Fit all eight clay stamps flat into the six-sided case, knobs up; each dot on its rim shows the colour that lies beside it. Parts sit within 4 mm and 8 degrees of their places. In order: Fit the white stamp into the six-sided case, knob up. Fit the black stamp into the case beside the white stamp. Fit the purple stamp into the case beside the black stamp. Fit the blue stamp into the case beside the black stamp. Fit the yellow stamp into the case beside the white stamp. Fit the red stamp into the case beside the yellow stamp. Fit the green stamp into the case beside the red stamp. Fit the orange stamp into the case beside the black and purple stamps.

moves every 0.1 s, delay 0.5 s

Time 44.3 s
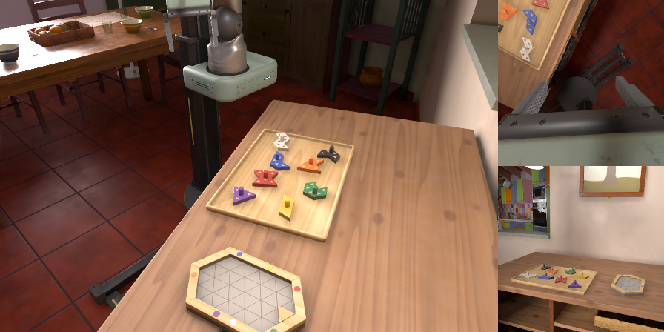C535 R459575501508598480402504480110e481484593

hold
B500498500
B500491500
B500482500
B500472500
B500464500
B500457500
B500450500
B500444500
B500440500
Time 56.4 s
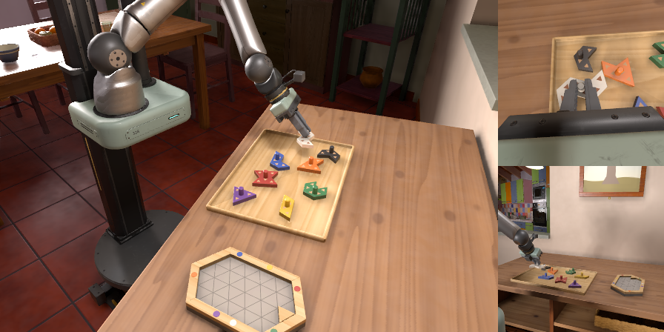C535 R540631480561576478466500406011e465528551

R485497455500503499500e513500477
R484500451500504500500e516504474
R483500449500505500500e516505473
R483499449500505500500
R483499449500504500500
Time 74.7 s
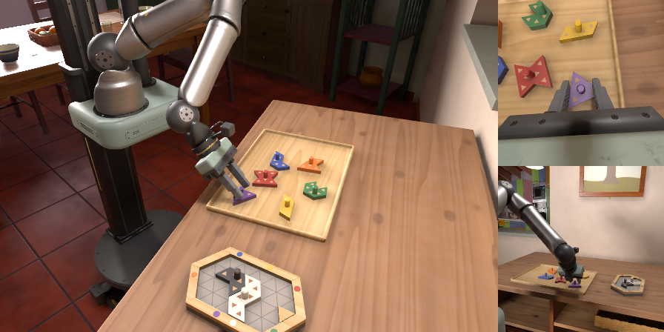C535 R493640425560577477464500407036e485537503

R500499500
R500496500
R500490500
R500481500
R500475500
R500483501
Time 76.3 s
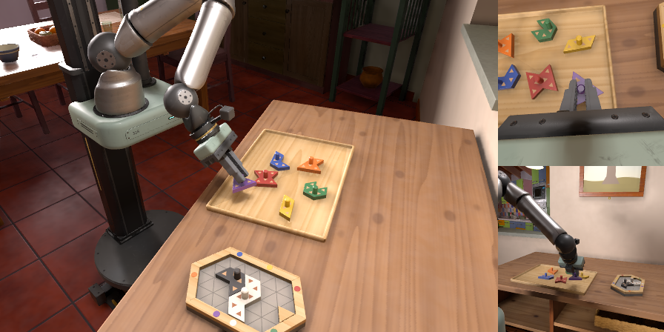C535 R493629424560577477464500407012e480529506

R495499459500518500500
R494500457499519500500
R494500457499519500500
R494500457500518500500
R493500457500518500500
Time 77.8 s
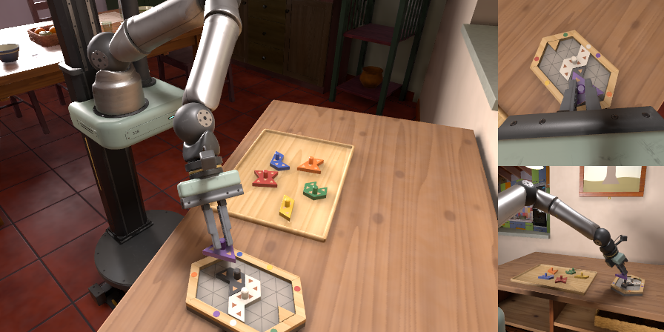C535 R484624363521577440406500467012e480537479

R500518494500500500500
R500516498
R500509500
hold
hold
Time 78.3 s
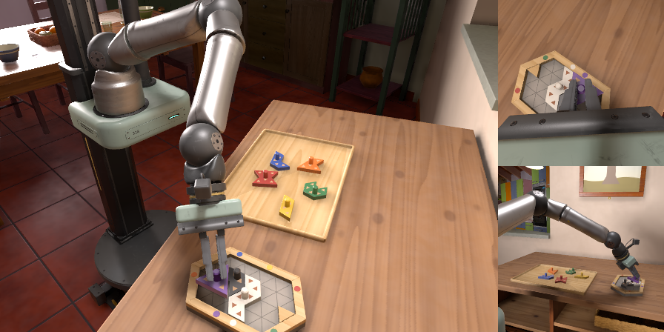C535 R482629349512577437402501482012e481546469

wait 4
R501500501
hold
hold
hold
R499501500
R499502500
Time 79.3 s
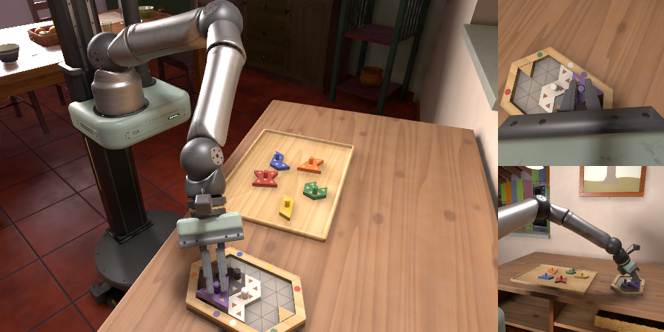C535 R482634348512577437402500482012e481550467

R499504499
R500506499
R501506500
R501505500
R500504500
R500503500
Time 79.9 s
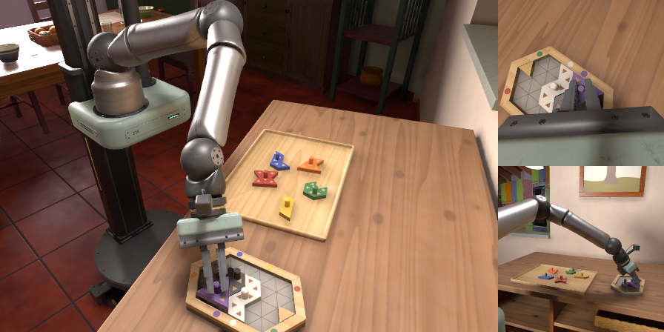C535 R482635348512577437402500482012e481550467

R500501500
hold
hold
R500500500500500500512
hold
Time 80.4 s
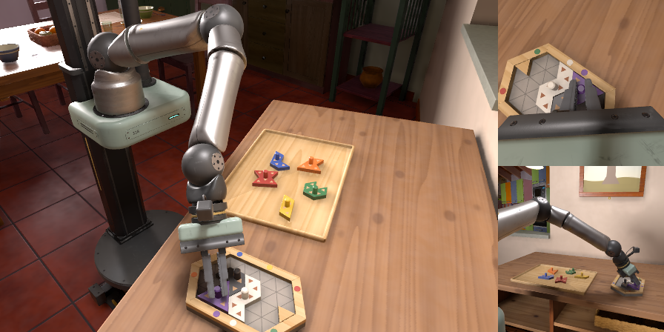C535 R482638348512577437402500482012e481552466

hold
hold
R500495500
R500486500
R501480504
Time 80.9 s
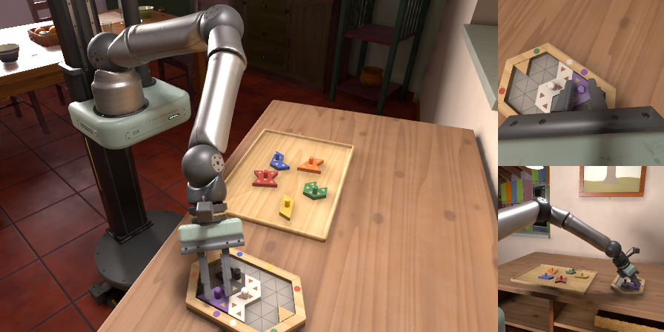C535 R482638348512577437402500482024e481552466

R502480509
R504483517500498500500
R506488525500495500500
R510493533500491500512
R512498540500487500500
R513500544501483500500
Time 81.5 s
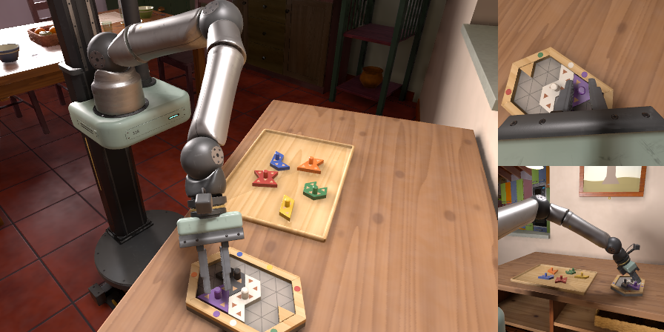C535 R482633349512577437402500482024e481549467

R513500546501482500500
R513500546500482501500
R513501547500482501500
R513500547500482500500
R513500547500481500500
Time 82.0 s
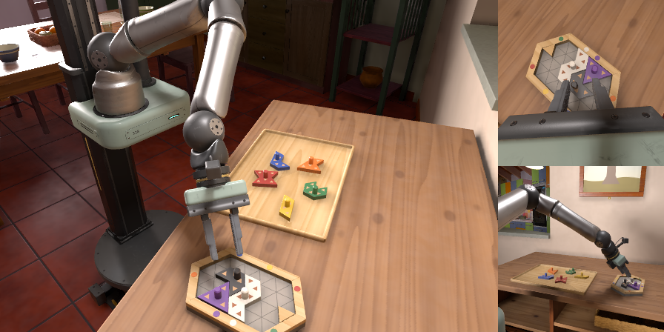C535 R487627364520577439405501469036e482539479

R513500547501481500500
R513501546501482500500
R513501547500482500500
R513501547500482500500
R513500547501482500500
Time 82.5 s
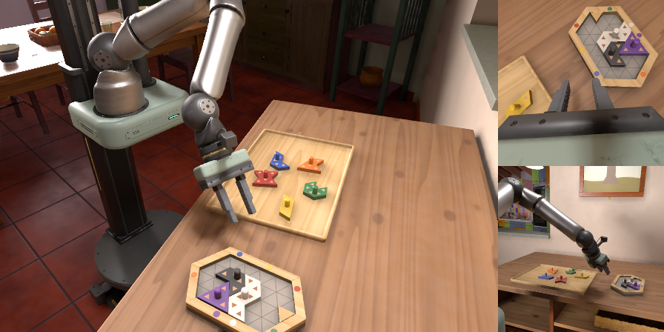C535 R494627390539577450421500439036e482534496

R513500547501482501500
R512500547500482501500
R512500547500481500500
R512501547501481500500
R513502547501482500500
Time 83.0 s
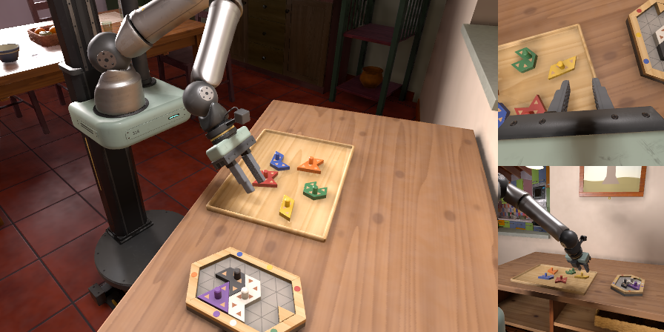C535 R502627416554577466447500415036e481530509

R512505547500484500500
R512508545500486500500
R510510538500490500500
R507511527500495500500
R504508516
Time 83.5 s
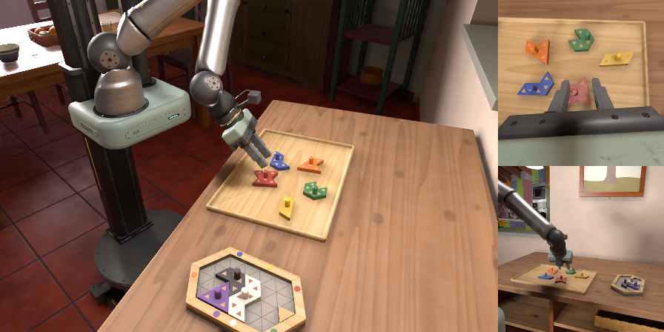C535 R509627442562578487480500402036e477526521

hold
R500501501
hold
R500500500
R501502500
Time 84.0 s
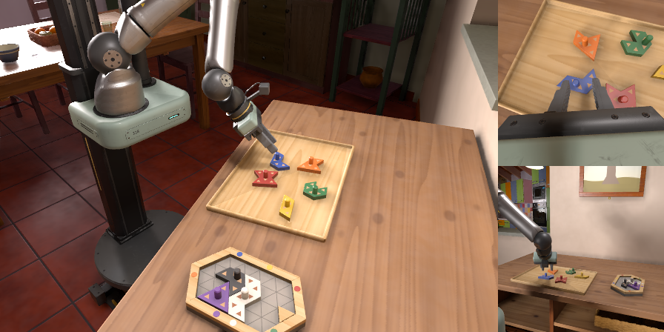C535 R514632464563578501502500400036e474527532

R504508500
R507512500
R507513499
R506512500
R506510501
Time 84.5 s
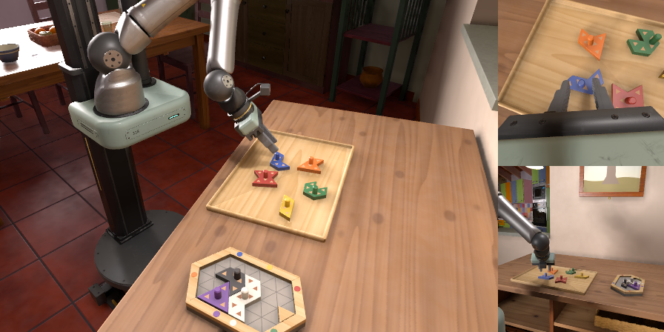C535 R515632465563578501502500400036e474527533

R503507500
hold
hold
R500500500501500500464
hold
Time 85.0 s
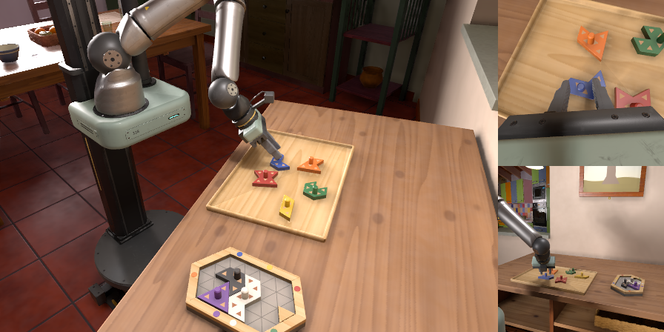C535 R518638465563578501502500400036e478533533

hold
hold
R500499500
R500495500
R500490500
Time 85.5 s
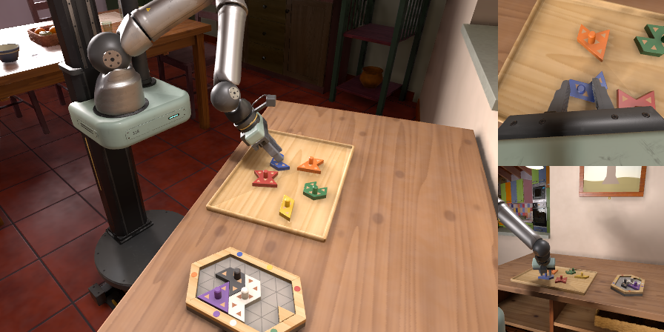C535 R519640465563578501502500400027e479534532

R500481500
R500475500
R500483501
R500495500
hold
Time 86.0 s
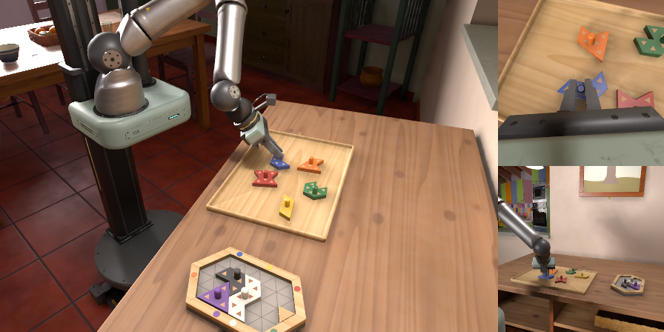C535 R519639465563578501502501400012e478534532

hold
R499492497
R498485493
R496484486500503499500
R495488479500506499500
